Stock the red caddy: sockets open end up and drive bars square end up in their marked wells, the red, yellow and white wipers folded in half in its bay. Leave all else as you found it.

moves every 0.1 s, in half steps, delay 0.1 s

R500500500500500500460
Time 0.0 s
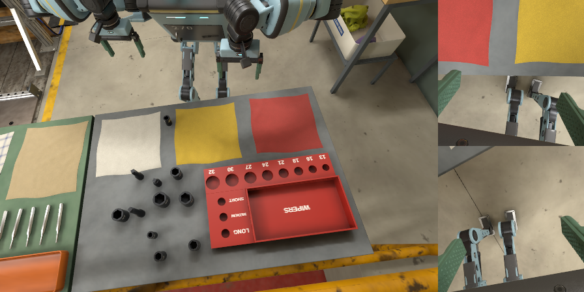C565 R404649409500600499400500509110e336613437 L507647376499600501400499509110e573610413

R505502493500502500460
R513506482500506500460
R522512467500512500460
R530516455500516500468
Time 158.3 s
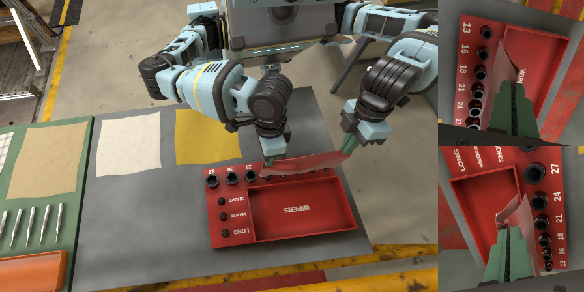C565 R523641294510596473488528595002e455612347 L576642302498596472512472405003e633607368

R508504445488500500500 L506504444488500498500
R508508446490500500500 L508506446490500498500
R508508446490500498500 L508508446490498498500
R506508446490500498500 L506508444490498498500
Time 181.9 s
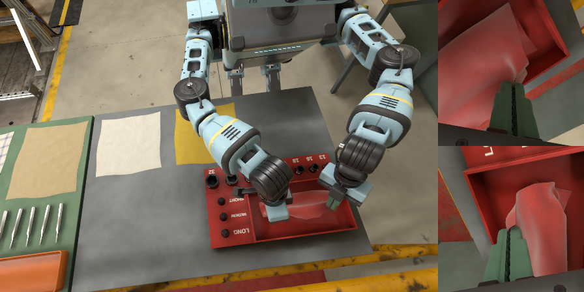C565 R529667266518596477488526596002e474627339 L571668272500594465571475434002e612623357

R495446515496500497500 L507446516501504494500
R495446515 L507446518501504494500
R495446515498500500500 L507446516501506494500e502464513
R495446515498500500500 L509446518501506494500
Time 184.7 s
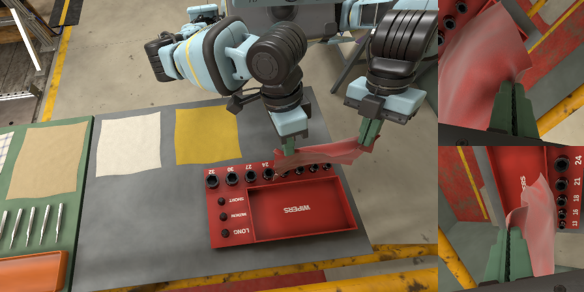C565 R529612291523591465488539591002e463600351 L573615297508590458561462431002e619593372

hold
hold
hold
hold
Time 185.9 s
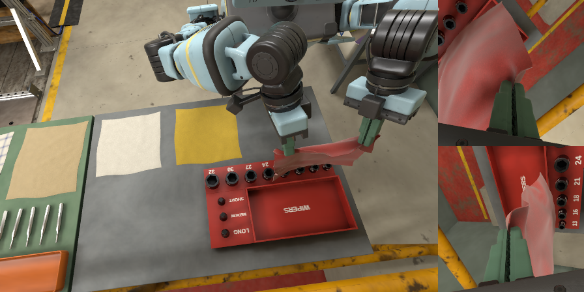C565 R529612291523591465488539591002e463600351 L573615297508590458561462431002e619593372

B468503500
B455504500
B449505500
B449506500
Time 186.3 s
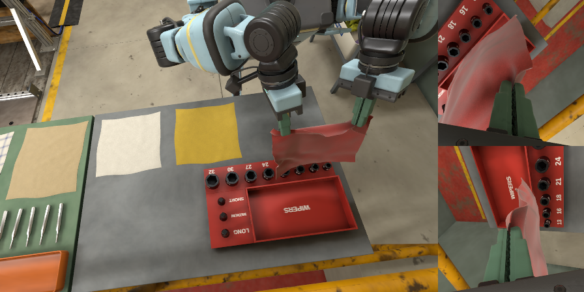C565 R528612306523591465488539591002e463600363 L572615312508590458561462431002e618593384

B455505500
B466504500
B482502500
hold
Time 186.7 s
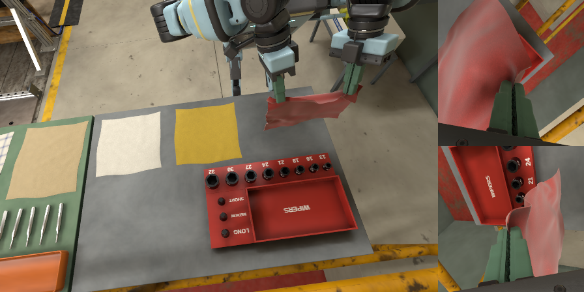C565 R528611326523590464488539591002e462600383 L572615331508590458561462431002e618593404

hold
hold
hold
hold
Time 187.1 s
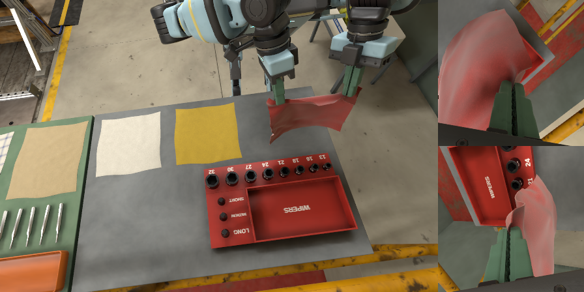C565 R528612324523591465488539591002e462600384 L572616330508590458561462431002e618593405

hold
hold
R500500500500500500500 L500500500500500500500
hold
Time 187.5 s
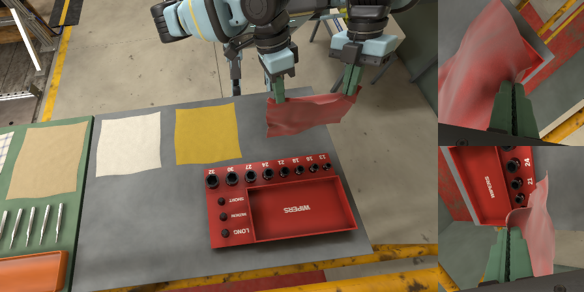C565 R528612324524591465488539591002e462600384 L572615330508590458561462431002e618593405

hold
hold
hold
hold
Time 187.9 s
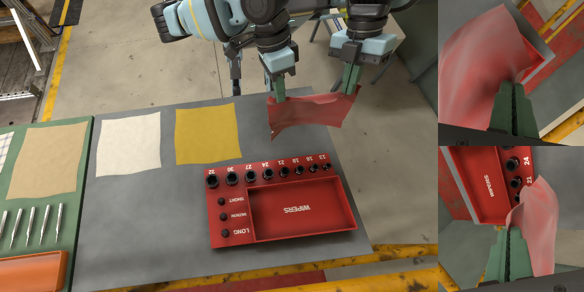C565 R529612325524590465488539591002e462600384 L572615331508590458561462430002e618592405

hold
hold
hold
hold
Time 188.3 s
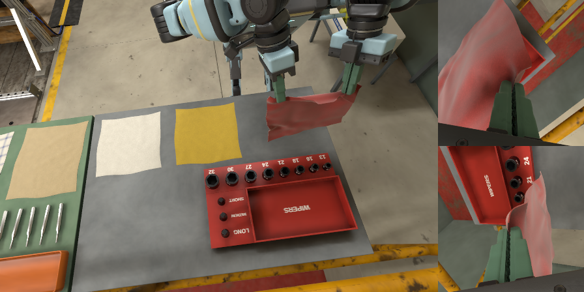C565 R529612325524590465488539591002e462600384 L572615331508590458561462430002e618592405

hold
hold
hold
hold
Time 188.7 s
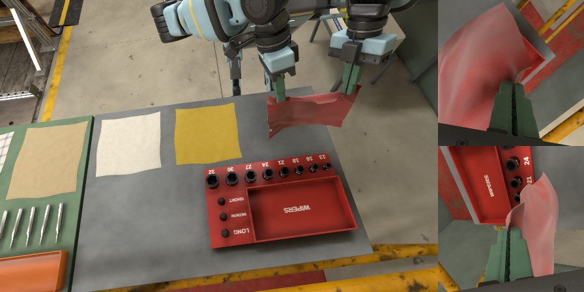C565 R529612325524590465488539591002e462600384 L572615331508590458561462430002e618592405

hold
hold
hold
hold
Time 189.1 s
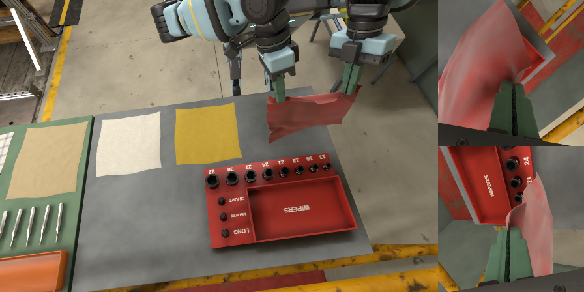C565 R529612325524590465488539591002e462600384 L572615331508590458561462430002e618592405

hold
hold
hold
hold
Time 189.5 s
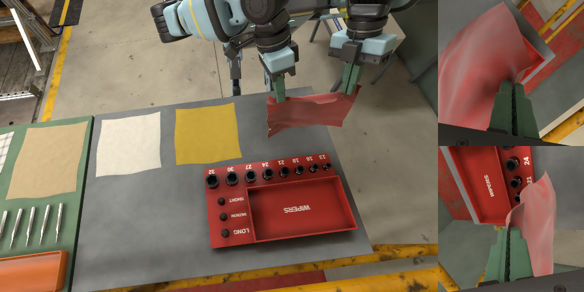C565 R529612325524590465488539591002e462600384 L572615331508590458561462430002e618592405

hold
hold
hold
hold
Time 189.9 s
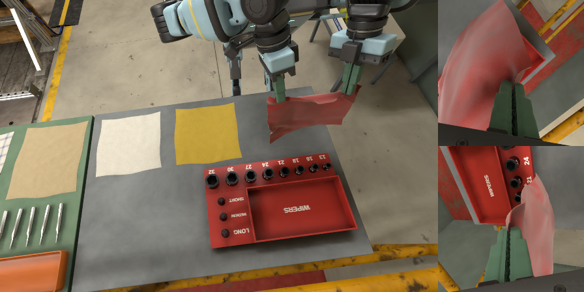C565 R529612325524590465488539591002e462600384 L572615331508590458561462430002e618592405

hold
hold
hold
hold
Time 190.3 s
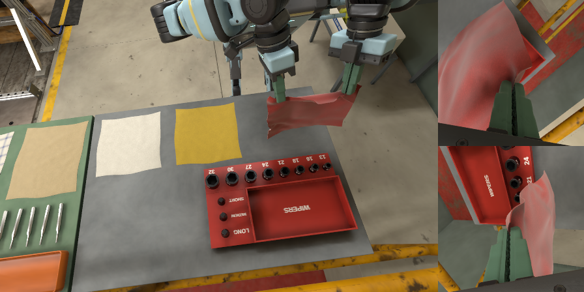C565 R529612325524590465488539591002e462600384 L572615331508590458561462430002e618592405

R499518496 L507518497
R501536492502502502500 L511538494502498500500
R504548491504502503500 L514550492504498501500
R504554491504502503500 L514554492504498501500
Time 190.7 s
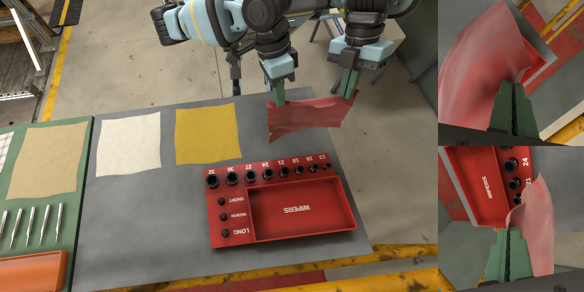C565 R529617324524591466488538592002e462601384 L573620330507591459562463430002e620594405

R501556492504502503500 L513556494504498501500
R499554492504502503500 L513556496
R498552500504502503500 L512554502502498500500
R496550509 L510550510
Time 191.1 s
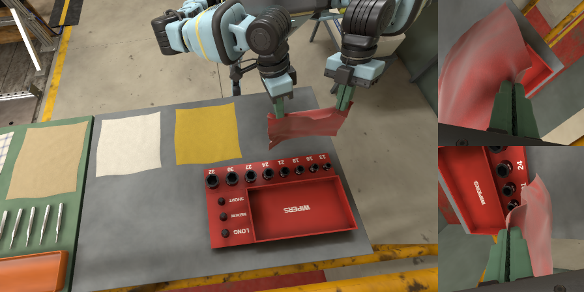C565 R531628323523592468488535593002e461607381 L574632329506592460562465430002e624599403

R493546519502502502500 L507544519502498498500
R491540525 L503542527
R489540527 L503540529
R489540528 L503540529
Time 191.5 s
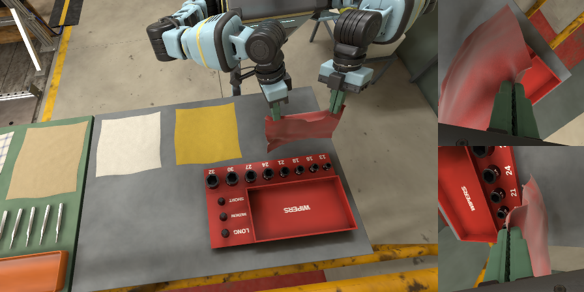C565 R531639329523592469488535593002e454612380 L574642335506592461563466430002e631603403

R490540531 L503540531e521504508
R488538532502502502500 L502540533
R488538534e477506506 L502538535502498498500
R490538535504502503500 L502540535504498501500
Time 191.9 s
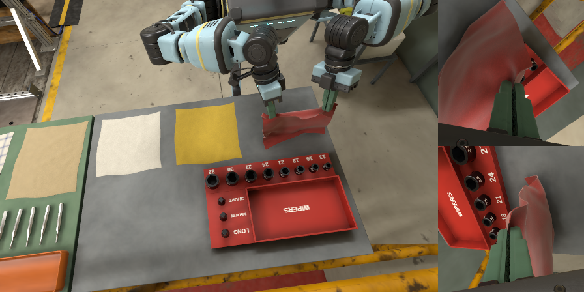C565 R530646335523592469488534593002e450615381 L573649341506592461563466430002e634604404

R487538536 L502540535
R489540537 L502538535
R487540536 L502538535
R487540536503500505500 L502538535502500498500
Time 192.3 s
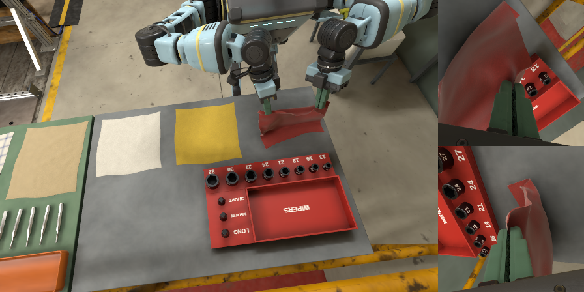C565 R529654343523593470488533594002e445617382 L572657349505592462563468430002e638606405

R489540537 L502538535
R489540537 L502540535504498499500
R489540537502502502500 L502538537
R487538536504502503500 L502538537502498500500
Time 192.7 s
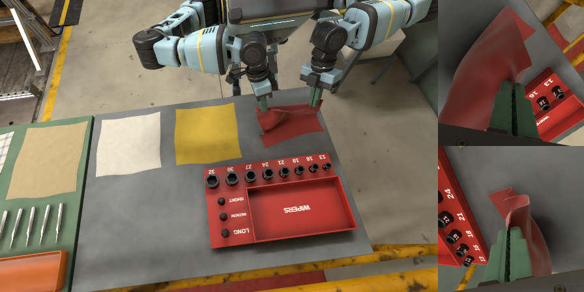C565 R528662352522593471488532594002e442620383 L571665357504593463563469429002e641609405

R487538536 L502538535e510508502
R489540537 L502540535502498498500e506504501
R489540537502502502500 L502538537
R487540538504502503500e491504504 L502538537502498498500
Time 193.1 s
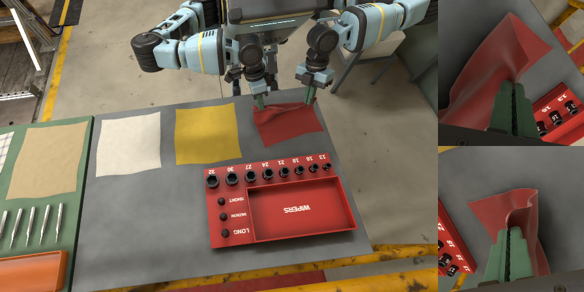C565 R527671361523594473488530594002e438624383 L570673366503593464564470429002e642611405

R487540538e495506503 L502538535
R489540537 L504538535502500498500
R489540537503502505500 L504538537504500499500
R487536536 L502536535
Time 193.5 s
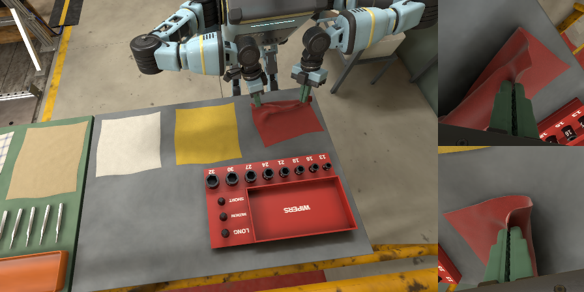C565 R526679368522594474488529595002e437626384 L569680373502594465564472428002e643613404

R488530530 L503532529502498498500
R489526527504500503500 L504526525502498498500
R490524525 L504524525504498499500
R491522525 L502522525
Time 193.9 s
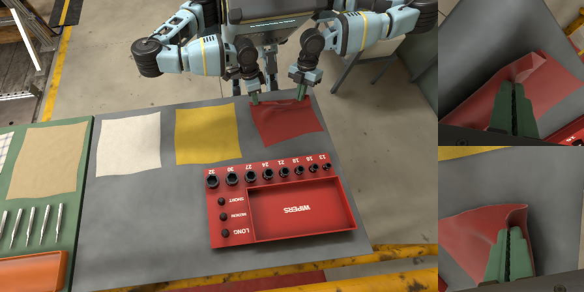C565 R525684375522595476488527595002e436629383 L569686379502594466564473428002e643616403

R493520525502500502500 L500518524502500500500
R493520527504500503500 L500514520e498502498
R493520525504502503500 L501512518502498500500e496496499
R494518523 L501512514e500502498
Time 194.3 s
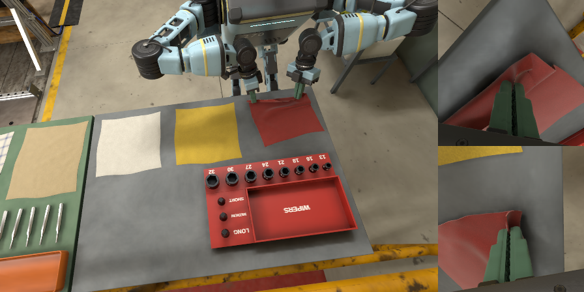C565 R524688380522595477488526596002e436631383 L568689384501594467565475428002e643618403

R495512515502500502500 L502508511502500498500e500504498
hold
hold
hold
R496486499506500503500 L502486498504498501500
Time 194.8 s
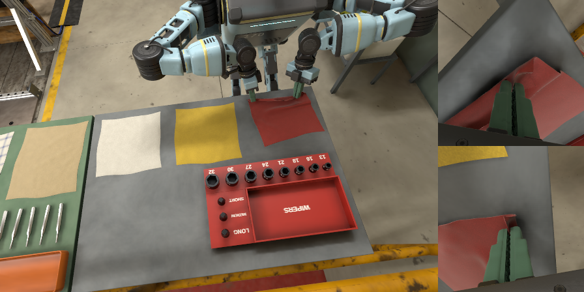C565 R524690382521595478488525596002e436632383 L568691386500595468565475428002e643618402

R496468499509500504500 L502470500506498503500
R496452497509500504500 L504458501507500505500
R497444495511500504500 L502450500509500506500
R499440494513500504500e501460506 L502444500511498506500
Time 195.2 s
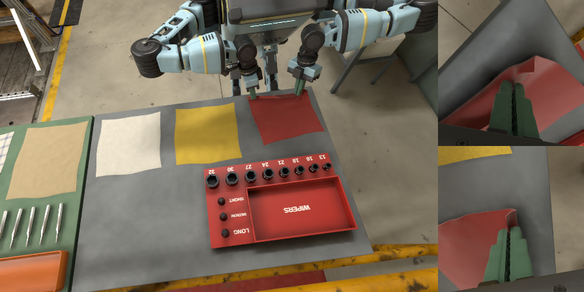C565 R523684382520596482488521597002e436629384 L568685386497596471566480427002e645616405

R497438493515500505500 L502444500511498506500
R497436495515500505500 L502444502511500508500e513482519
R499436496513500504500 L502442500511500508500e517482519
R499436496513500504500 L502440500511498508500e509484516
